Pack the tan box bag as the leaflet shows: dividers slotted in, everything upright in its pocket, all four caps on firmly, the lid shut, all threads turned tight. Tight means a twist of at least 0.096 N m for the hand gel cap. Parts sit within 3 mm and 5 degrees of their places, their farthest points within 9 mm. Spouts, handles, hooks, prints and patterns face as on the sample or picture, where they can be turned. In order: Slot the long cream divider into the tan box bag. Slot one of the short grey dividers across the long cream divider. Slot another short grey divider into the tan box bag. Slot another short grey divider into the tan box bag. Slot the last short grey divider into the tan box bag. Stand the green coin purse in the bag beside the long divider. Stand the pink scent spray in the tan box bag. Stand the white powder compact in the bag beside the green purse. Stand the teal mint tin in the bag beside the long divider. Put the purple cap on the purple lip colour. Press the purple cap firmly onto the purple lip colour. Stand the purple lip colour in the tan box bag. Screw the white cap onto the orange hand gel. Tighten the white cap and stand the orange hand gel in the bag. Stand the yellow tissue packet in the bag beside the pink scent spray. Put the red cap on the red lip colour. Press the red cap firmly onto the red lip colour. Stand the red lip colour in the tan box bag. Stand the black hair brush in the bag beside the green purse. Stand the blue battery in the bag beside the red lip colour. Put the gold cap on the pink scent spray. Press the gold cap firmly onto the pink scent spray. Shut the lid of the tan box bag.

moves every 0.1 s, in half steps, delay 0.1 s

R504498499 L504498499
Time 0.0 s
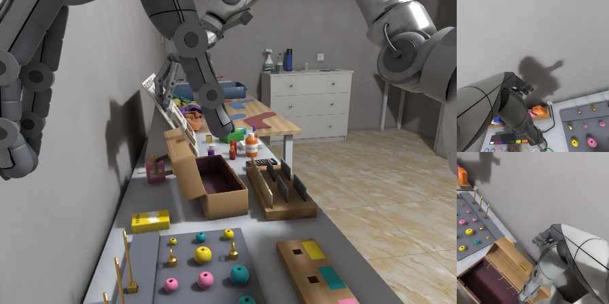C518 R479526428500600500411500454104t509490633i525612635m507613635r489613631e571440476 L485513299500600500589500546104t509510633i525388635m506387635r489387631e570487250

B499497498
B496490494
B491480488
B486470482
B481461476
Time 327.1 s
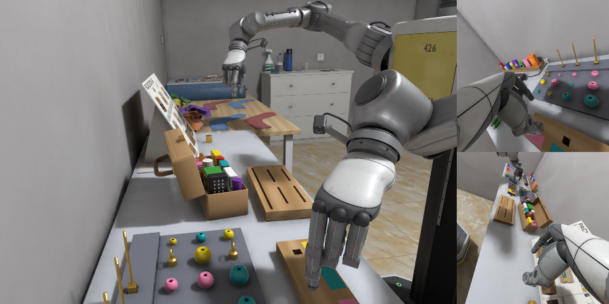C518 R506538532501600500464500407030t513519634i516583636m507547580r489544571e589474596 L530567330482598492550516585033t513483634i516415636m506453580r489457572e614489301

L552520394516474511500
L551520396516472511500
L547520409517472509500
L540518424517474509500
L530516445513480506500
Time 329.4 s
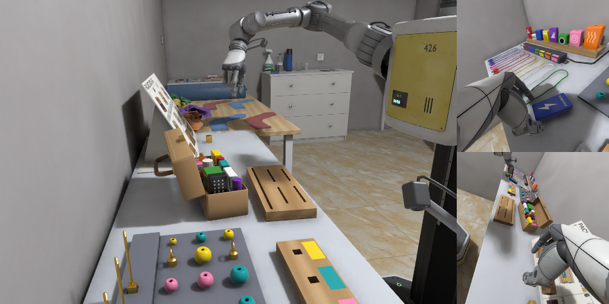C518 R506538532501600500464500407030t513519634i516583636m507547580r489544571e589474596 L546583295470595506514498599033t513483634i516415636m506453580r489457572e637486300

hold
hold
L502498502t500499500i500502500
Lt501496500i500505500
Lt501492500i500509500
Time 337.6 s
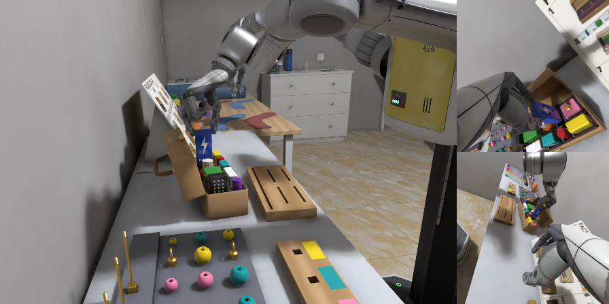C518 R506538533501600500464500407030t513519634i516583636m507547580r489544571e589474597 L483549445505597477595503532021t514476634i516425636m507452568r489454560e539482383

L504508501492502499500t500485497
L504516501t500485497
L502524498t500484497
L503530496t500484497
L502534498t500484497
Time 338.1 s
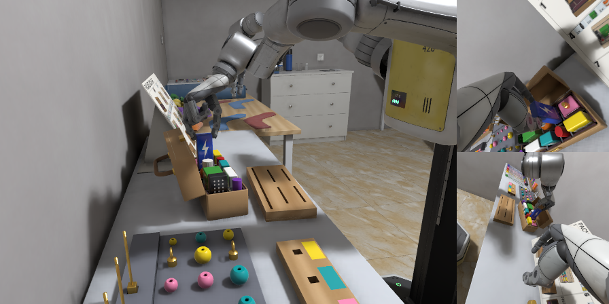C518 R506538533501600500464500407030t513519634i516583636m507547580r489544571e589474597 L483553445506596473595503531021t514476634i516425636m507452568r489454560e539485385

L502536498t500484497e494522509
L502534498t500484496e497516508
L502530498t500484496e497518508
L502524498t500484496
L502516498t500485497
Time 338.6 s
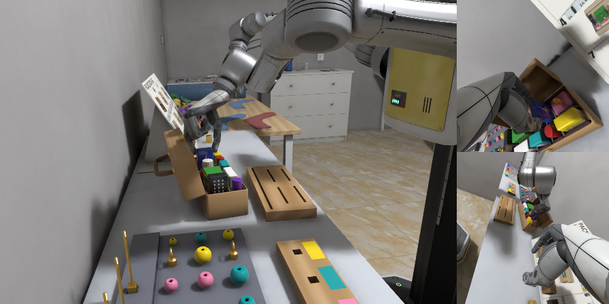C518 R506538533501600500464500407030t513519634i516583636m507547580r489544571e589474597 L483563445506596473595503531021t514476634i516425636m507452568r489454560e538490386

L502508498500500500500t500485497
Lt500485497
Lt500485497
Lt500484497
Lt500484497
Lt500484497
Lt500485497
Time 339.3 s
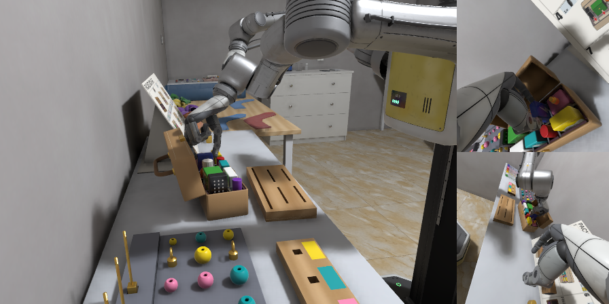C518 R506538533501600500464500407030t513519634i516583636m507547580r489544571e589474597 L483565445506596472595503531022t514476634i516425636m507452568r489454560e537491386

Lt500492499i501508499
Lt500500499i500500501
Lt500501500i500499500
L502500498
Lt500501500i500500499
Li500499500
Lt499503500i500497500
Li500497500
Lt499503500
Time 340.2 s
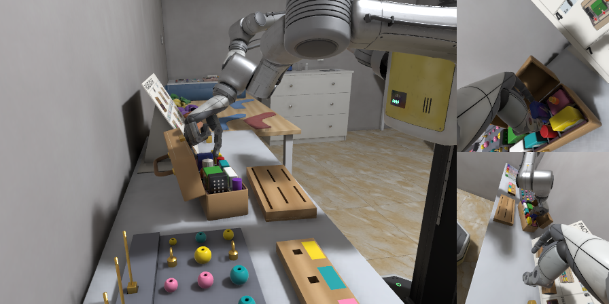C518 R506538533501600500464500407030t513519634i516583636m507547580r489544571e589474597 L483565445506596472595503531026t514479634i516421636m507452568r489454560e537491386

Lt499503500
hold
Li500501500
hold
hold
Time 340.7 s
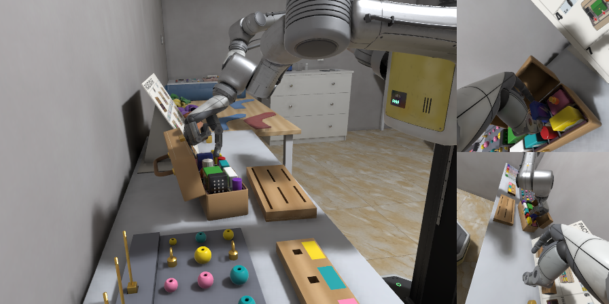C518 R506538533501600500464500407030t513519634i516583636m507547580r489544571e589474596 L483565445506596473595503531028t513481634i516421636m507452568r489454560e537491386

Rt500499500i500501500m500500501
Rt499493501i502509501m499500512
Rt497483502i505518502m498509534
Rt496476500i507524500m499540549
Rt497479497i506516498m500556540
Rt498488497i505511497m502548518
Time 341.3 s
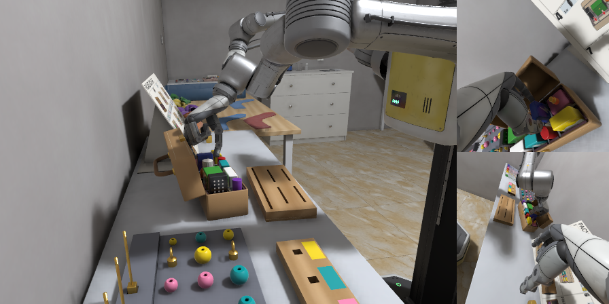C518 R506538533501600500464500407083t509495635i523607636m505582632r489544571e589474596 L483565445506596473595503531028t513481634i516421636m507452568r489454560e537491386

Rm502530503
hold
Ri500501500
Rm500502500
R500490500500506500500t501506501i500493501m500496500 L502488498t500501501
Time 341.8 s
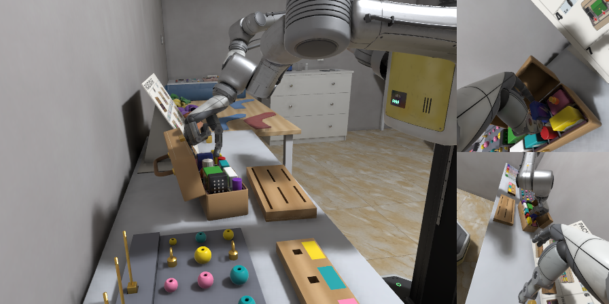C518 R506538533501600500464500407104t509490633i526613634m507612635r489544571e589474596 L483565445506596473595503531028t513481634i516421636m507452568r489454560e537491386

R495478503500514500500t501510501i500489501m500492500 L504470499
R486478512500526502500t502512501i500488500m500489500 L505452493500504500500t500499500i500499500m500501503r500501503
R472492519500540502500t502511500i500490500m500489500 L511442486502510498500t501497500m500501506r500501506
R460512527500548500500t502510500i500490500m500489500 L522438467507520497500m500500506r500502507
R454532530502548500500t502510500i500490500m500489500 L537438440509532494500m500500507r500501506e531454394
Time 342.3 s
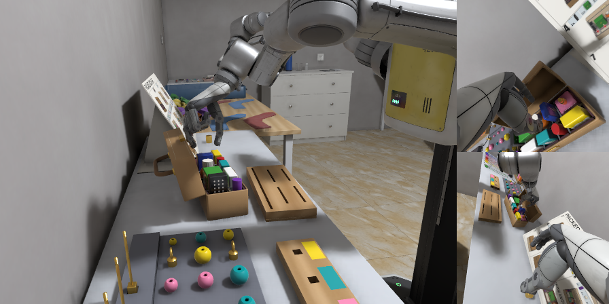C518 R500536537501600499440500420074t511506634i526596636m507597635r489544571e591474597 L485553442505596474597501524027t514480634i516420636m507453573r489455566e540484379

R452544532502546502500t502510500i500489500m500489500 L550442418512538492500m500500506r500501504
R456552531502544502500t502510500i500489500m500489500 L558448407512538492500r500501503
R458556531502542502500t502510500i500489500m500490500 L561456401510538492500m500500503
R460560531502540502500t501509500i500495500m500490500 L563460402509536494500r500500501
R460562529500540502500t500502500i500495500m500495500 L563466400509536494500e594488373
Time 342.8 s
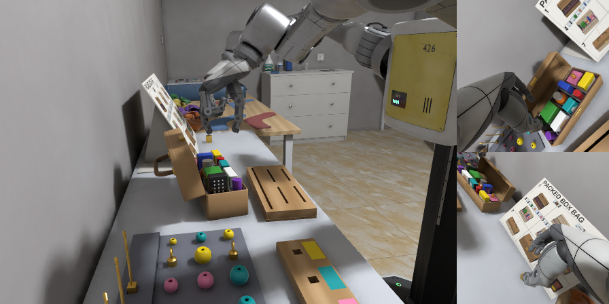C518 R489548545501600500416501446044t514520634i526580636m507582635r489544571e587476597 L497542422503598481600495493026t514479635i516420636m507453580r489457571e552477350

R463564526500538502500t500502500m500496500 L563470398509534494500e607488381
R467566523502536502500i500498500m500499500 L565472398509534494500e618492389
R472566519502536502500t500507499i500497499m500496499r500500499 L565474398509536494500e626494401
R481562517502532502500t500502500i500499500m500499500r500500501 L566478396509536496500
R488554508502522502500t500502500i500498500m500498500r500499500 L566482396511536496500
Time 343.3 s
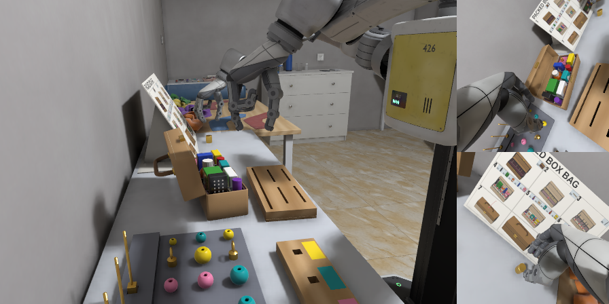C518 R479567552501600500402501479033t515526634i526575635m507575635r489544571e577481595 L515534393501599489591494458026t514479635i516420636m507453580r489457571e588474315

R495538503500514502500t500499500i500501500m500501500r500500501 L566490396511538498500
R500516502500506502500i500501500m500501500 L564494396511540498500
R502504500 L558502405509540497500
L546510423508538499500
L532518447508530499500
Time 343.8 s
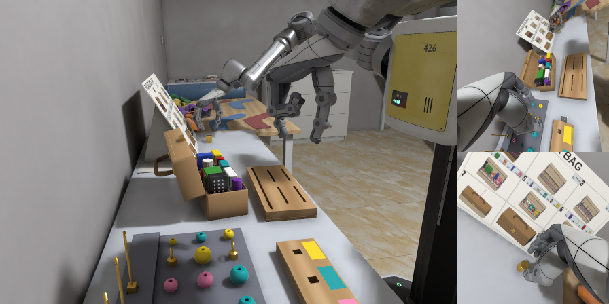C518 R479572552500600500401500485034t514525634i526576635m507576635r489543572e575484594 L530534369499600497571498429026t514479635i516420636m507453580r489457571e620475304

L520524467506522499500
L511520482502512498500
hold
L502502498
L502500500500500500500
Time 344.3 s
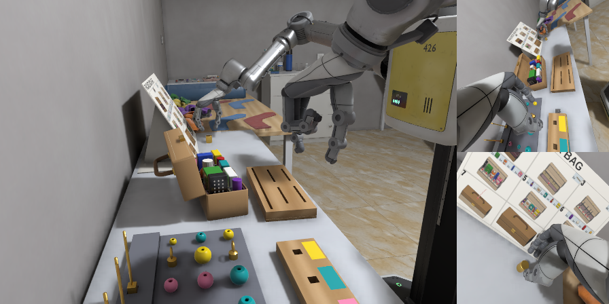C518 R479572552500600500401500485034t514525634i526576635m507576635r489543572e575484594 L533538365500600500563500422026t514479635i516420636m507453580r489457571e624476303

hold
L502498498
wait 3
R502496502 L502500502
hold
hold
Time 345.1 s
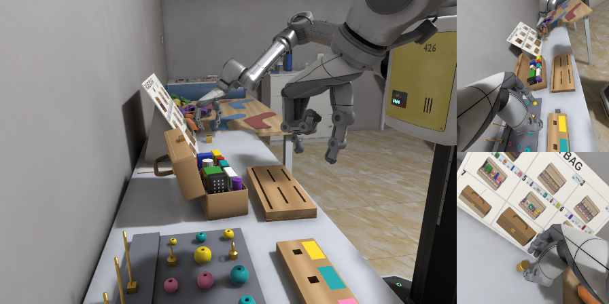C518 R479572552500600500401500485034t514525634i526576635m507576635r489543572e575484594 L532538365500600500563500422026t514479635i516420636m507453580r489457571e623476303

hold
R500518500e485504493
R498538502
R498542500
R502536502
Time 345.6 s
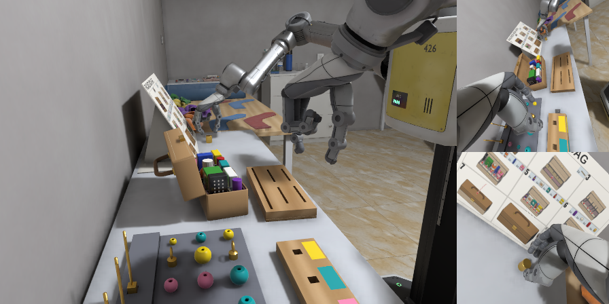C518 R478578553500600500401500485035t514525634i526576635m507576635r489543572e572486594 L532538365500600500563500422026t514479635i516420636m507453580r489457571e623477303

R502520500
R502506500
hold
Rt500501500i500499500m500499500
Rt501504500i500495500m500495500
Rt501507500i500492500m500492500
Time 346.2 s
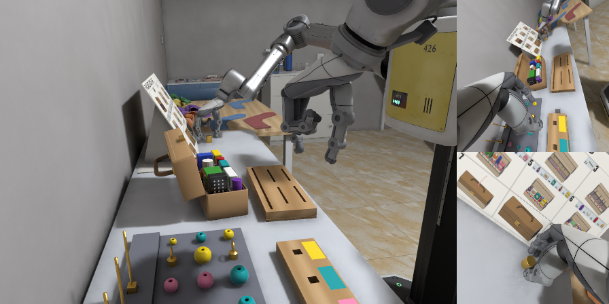C518 R478581553500600500401500485032t515527634i526575635m507575635r489543572e572487593 L532538365500600500563500422026t514479635i516420636m507453580r489457571e623477303

Rt502510500i500490500m500490500
Rt500501500i500499500m500499500r500500499
Rt500505499i499497499m500498499r500500498
Rt501511497i499495498m499496498r500500497
Rt501515496i499492498m499493498r500500497
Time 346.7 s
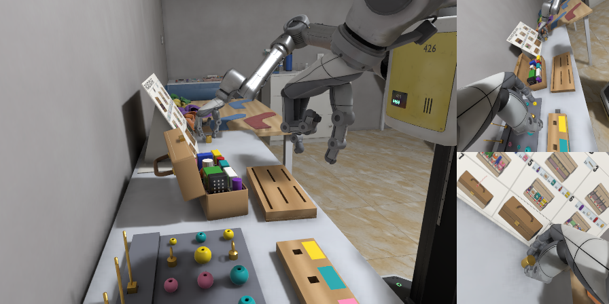C518 R478581553500600500401500485019t516533634i525569635m507568635r489544570e572487593 L532538365500600500563500422026t514479635i516420636m507453580r489457571e623477303

Rt501513496i499492498r500500497
Rt501513497i499491498m500494498r500500497
R502496498t500508498i499493498m500497499r500500497
R502486498t500508498r500500497
R502474500t500509498r500501497
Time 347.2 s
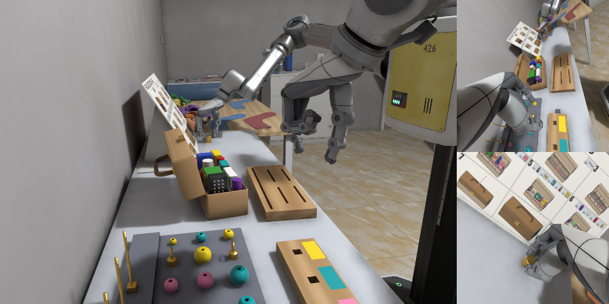C518 R478580553500600500401500485016t516534634i526567635m506566635r489544565e572487594 L532538365500600500563500422026t514479635i516420636m507453580r489457571e623477303

R502468500t500509498r500501497
R502470498t500509498i499495499r500501497
R502482498t500509497r500501498
R502492500t500509497r500501498
Rt500509497i499494498r500501499
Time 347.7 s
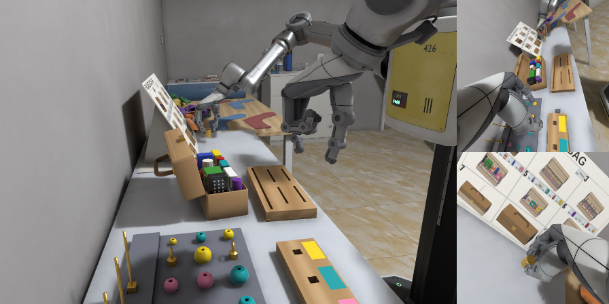C518 R478575553500600500401500485017t516534634i526568636m506566635r489545561e574485594 L532538365500600500563500422026t514479635i516420636m507453580r489457571e623477303

Rt500508498r500501499
Rt499508498
Rt499509498
R503494496t499509498
R502478486500506500500t499509498
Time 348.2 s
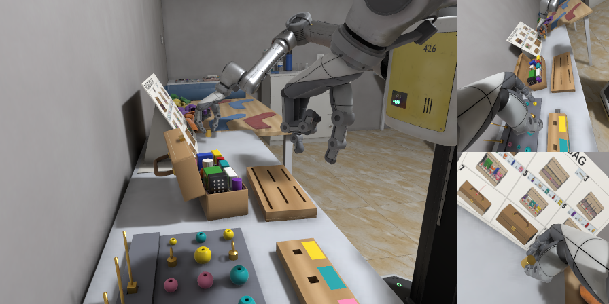C518 R478575553500600500401500485017t516534634i526567635m506566635r489546560e574485594 L532538365500600500563500422026t514479635i516420636m507453580r489457571e623477303

R501460470500512500500t499509497
R502450442500518502500t499509497
R504446413500522502500t499511497i499494498m500496499e467486480 L502498498
R504452397500524500500t499512496i499493498m500496498e449486468
R504458389500524500500t500514496i498492498m500495498e435488458
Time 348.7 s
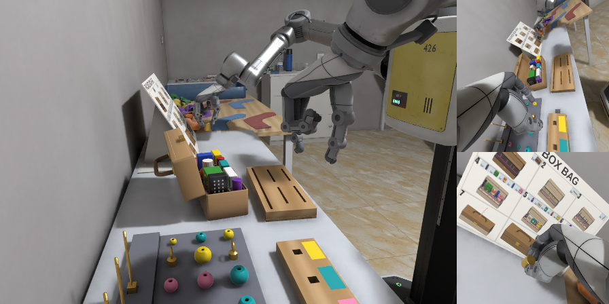C518 R478563536499600499400499502016t516534634i526567635m506566635r489546560e568482590 L533538365500600500563500422026t514479635i516420636m507453580r489457571e623476303

R505464385500522500500t500513496
R505468385500522500500t499514496i498491497m500494498
R505472383500520500500t499514496
R505474383500520500500t499514496e417488420
R505478383500520500500t499514496m500495498e417484408
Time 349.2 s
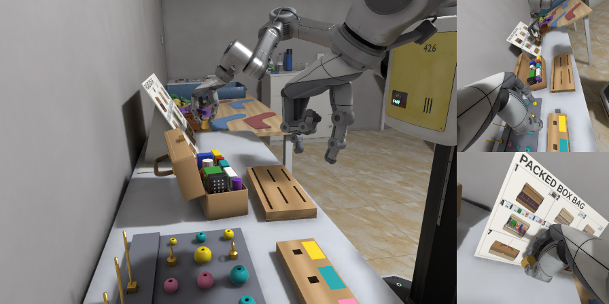C518 R479556505499600499402499522016t516534634i525567635m506565635r489546560e549479575 L532538365500600500563500422026t514479635i516420636m507453580r489457571e623476303

R505480383500522500500t499515496e421486400
R505484383500522500500t499515496e424490391
R505488383500522502500t499515496e431494386
R505494383500522502500t499515495e438498381
R506500389500522500500t499514495e447502379
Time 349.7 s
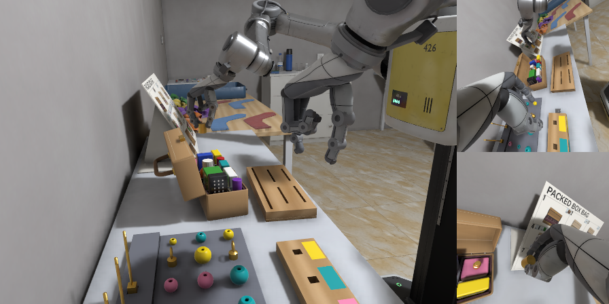C518 R480552474498600499409498541016t516534634i525567635m506565635r489546560e530476546 L532538365500600500563500422026t514479635i516420636m507453580r489457571e623476303

R506508401500522500500t499514495e458508387
R504514419500520502500t499514496e469514403
R504522446498518502500t499514496
R501524470498512502500t499514496
R502518488498506500500t498515496
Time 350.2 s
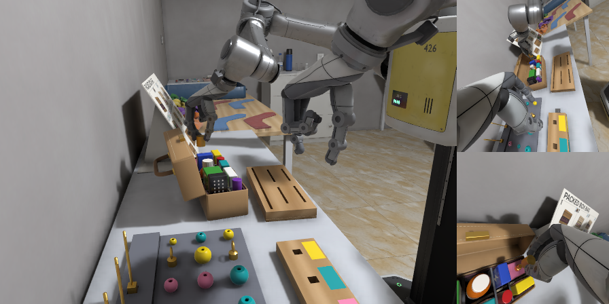C518 R480557455498600499417498556016t516534634i525567635m506565635r489546560e523480525 L532538365500600500563500422026t514479635i516420636m507453580r489457571e623476303

R502506498t498512496i499493498m500496498
Rt498510497i499494498m500498499
Rt498510497
Rt498510497
Rt497510497m500497499
Rt497510497
Rt497510497
R501498504t497510498
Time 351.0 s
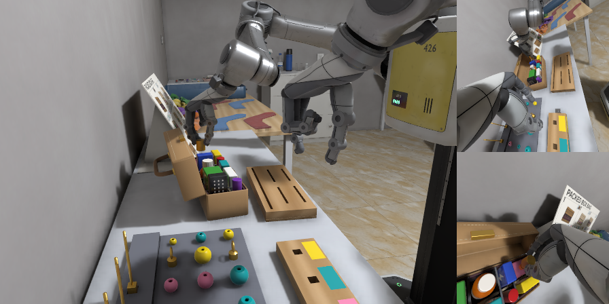C518 R480558455498600499418499557016t516534634i525567635m507566635r489546560e523480524 L532538365500600500563500422026t514479635i516420636m507453580r489457571e624476303

Rt497510498
Rt497510497
Rt497510497
Rt497510497
Rt497510497
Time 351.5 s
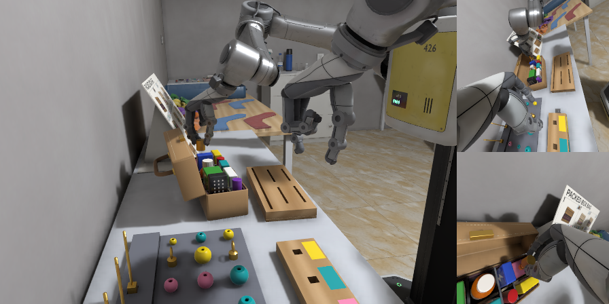C518 R480558455498600499418499557017t516534634i525567635m507566635r489546560e523480524 L532538365500600500563500422026t514479635i516420636m507453580r489457571e623476303

R502502502502500498500t497511497m500496499
R501510504503500496500t497511497
R501516504501500496500t497511497
R501518504501500496500t497511496
R502518502t497511496
R502516502t497511496
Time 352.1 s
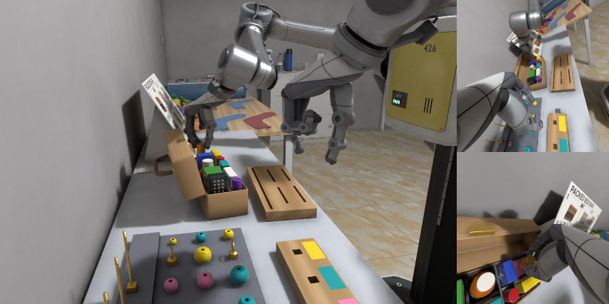C518 R480562455501600501418501557016t516534634i525567635m507566635r489546560e522483523 L532538365500600500563500422026t514479635i516420636m507453580r489457571e623476303

R502516502t496511497
R502516502t496511497
R502514502t498505499i500497499m500498499
Rt500500499i500500501m500500501
Rt500499500i500501500m500501500
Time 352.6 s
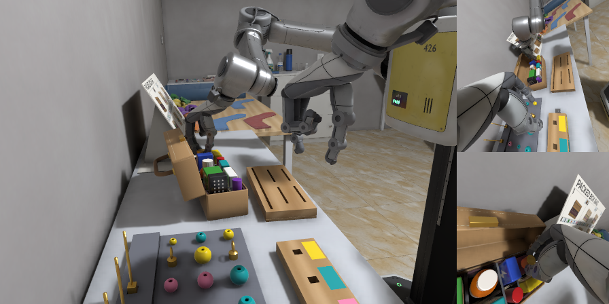C518 R480566455501600501418501557017t516533634i526567635m507565635r489546560e521485523 L532538365500600500563500422026t514479635i516420636m507453580r489457571e623476303

Rm500501500
Ri500501499m500501499
Rt500499500i500502500m500502500
Rt500497500i500504500m500504500
hold
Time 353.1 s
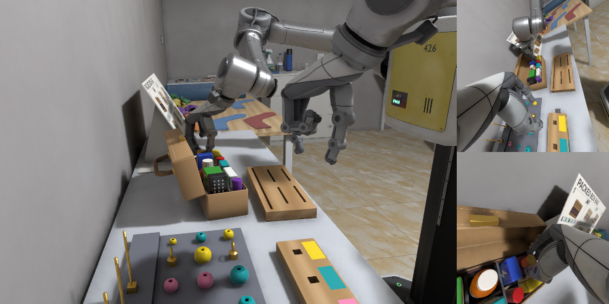C518 R480566455501600501418501557023t515531634i526571635m507569635r489546560e521485523 L532538365500600500563500422026t514479635i516420636m507453580r489457571e623476303

Rm500504500r500498504
Rm500503500r500499506
R502492500t500499500r500499507
R502484500500500502500r500499506
R502478500r500499505
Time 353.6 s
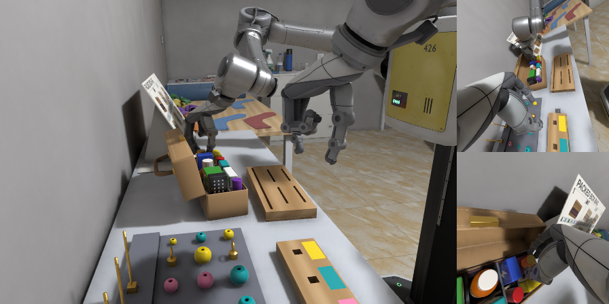C518 R480565455501600501418500557028t515529634i526573635m507573635r489544568e521485523 L532538365500600500563500422026t514479635i516420636m507453580r489457571e623476303

R502478500r500499503
R502482500
Rr500500501
hold
Ri500499500m500499500
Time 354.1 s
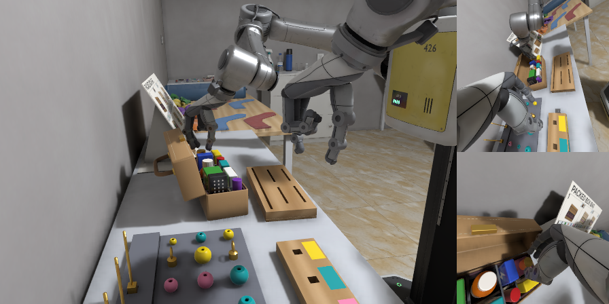C518 R480561455500600500418500557028t515528634i526573635m507573635r489544571e522483523 L532538365500600500563500422026t514479635i516420636m507453580r489457571e623476303

Rt501504500i500496500m500496500
hold
Ri500496500m500496500
Rt500503500i500496500m500496500
Ri500496500m500496500
Rt500503500i500496500m500496500
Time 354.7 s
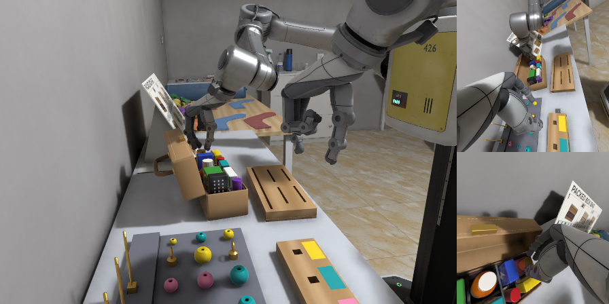C518 R480561455500600501418500557016t516534634i526566635m507566635r489544571e522483523 L532538365500600500563500422026t514479635i516420636m507453580r489457571e623476303

Rt500503500i500496500m500495500
Ri500496500m500495500
Rt500503500i500495500m500495500
Rt500503500i500495500m500495500
Rt500503501i500495500m500495500
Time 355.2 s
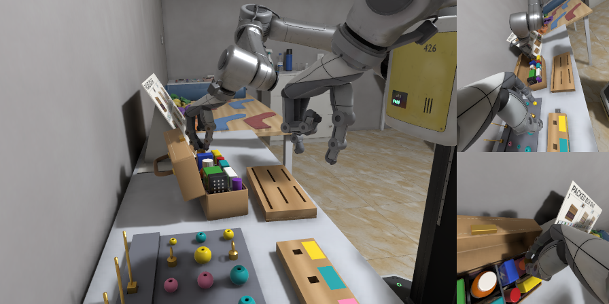C518 R480561455500600501418500557005t516538634i526559635m507559635r489544571e522483523 L532538365500600500563500422026t514479635i516420636m507453580r489457571e623476303

Rt500503501i500495500m500496500
Rt501504500
Rt501506500
R502500502t500502500e499498494
R502504502t501506498i499497499m500497499r500500499e499500494
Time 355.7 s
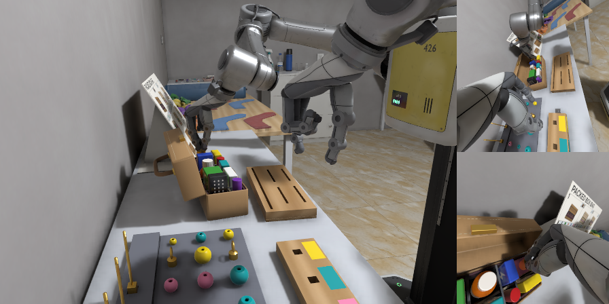C518 R480562455500600501418500557000t517543635i526555636m507555635r489544571e522483523 L532538365500600500563500422026t514479635i516420636m507453580r489457571e624476303

R502508502t501512495i498494497m500494497r500500497
R502512502t502517493i497492496m499492496r500500497
R504518503t501514495i498493497m499494497r500500497
R504524503500500500500t501515494i498492497m499494497r500500497
R503528505t501515494r500500497
